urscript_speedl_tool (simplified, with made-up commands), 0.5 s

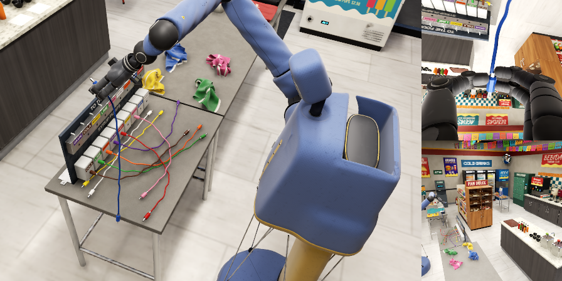R -332 886 1116, -68 72 16, -23 -1 -97, 8, tips 0 -16 157, 15 13 159, -15 16 159. Base. Camera 1547, 5 71 71, 100 -8 0

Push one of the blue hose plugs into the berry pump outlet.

speedl(in_tool([-0.004, -0.145, -0.013, 0.51, 0.10, 0.56]), a=5)
rq_move(255)
set_thumb([0.000, 0.000, 0.000])
set_index([0.000, 0.000, 0.000])
set_middle([0.000, 0.000, 0.000])
set_base([0.000, 0.000, 0.000])
